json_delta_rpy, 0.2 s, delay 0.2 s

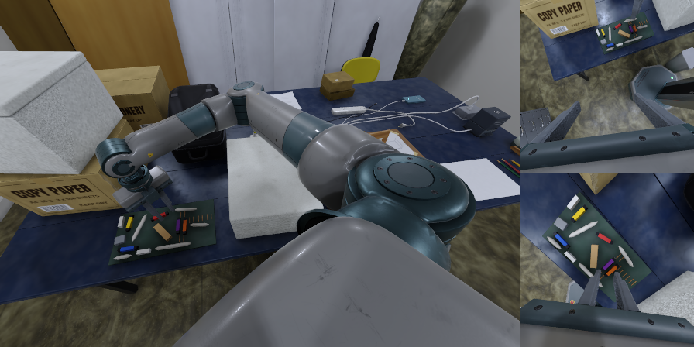R 531 -33 881, -1 -1 -100, 8 -100 1, 30. L 373 416 1113, 21 -21 -95, -71 -70 0, 128. Base. Head -45 52. Camera 108 -51 1452, 44 -44 -78, -70 -71 0

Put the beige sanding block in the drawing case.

{"right": {"position": {"x": 2.2, "y": 9.2, "z": -14.6}, "rotation": {"roll": -0.2, "pitch": -0.4, "yaw": 0.7}}}
